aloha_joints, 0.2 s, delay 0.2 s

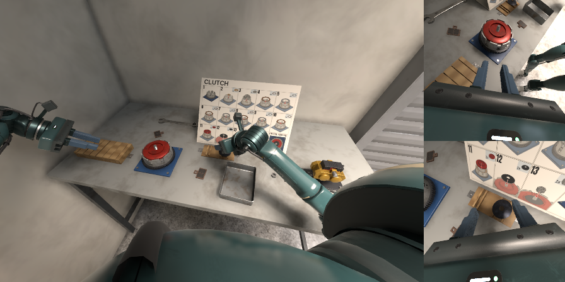R joints 13 32 -19 119 -160 76 24, 508 -226 86, 68 9 -72, 14 -99 1, 69. L joints 67 31 -46 40 -77 94 -88, 600 236 158, -3 -76 -64, -100 3 1, 26. Torso joints 452. Base. Head -19 44. Camera 107 -27 534, 68 -24 -69, -33 -94 0
[1.168, 0.549, -0.796, 0.705, -1.337, 1.643, -1.531, 0.24, 0.223, 0.561, -0.335, 2.071, -2.788, 1.319, 0.415, 0.63, 0.452, 0.000, 0.000, 0.000, -0.336, 0.767]

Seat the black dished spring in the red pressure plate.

[1.168, 0.549, -0.796, 0.705, -1.338, 1.643, -1.531, 0.24, 0.212, 0.570, -0.322, 2.074, -2.794, 1.331, 0.427, 0.63, 0.452, 0.000, 0.000, 0.000, -0.335, 0.766]
